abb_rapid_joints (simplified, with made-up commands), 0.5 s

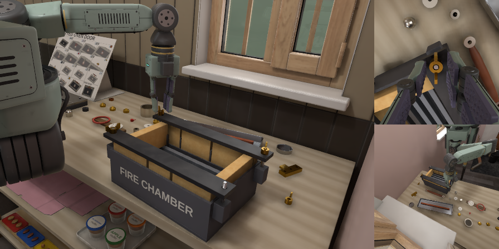R joints -69 110 81 106 68 93 -99, 679 98 165, 0 0 -100, 86 -51 0, 27. Torso joints 612. Base. Camera 55 -408 463, 76 50 -41, 57 -82 6
MoveAbsJ [-68.6,110.0,80.7,105.8,68.2,93.1,-99.0], v10, fine, tool0;
g_MoveTo 26.6;
Set_torso [612.3];
Set_base [0.0,0.0,0.0];

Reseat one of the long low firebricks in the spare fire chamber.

MoveAbsJ [-72.1,111.7,70.0,105.9,63.1,101.8,-82.9], v200, fine, tool0;
g_MoveTo 31.6;
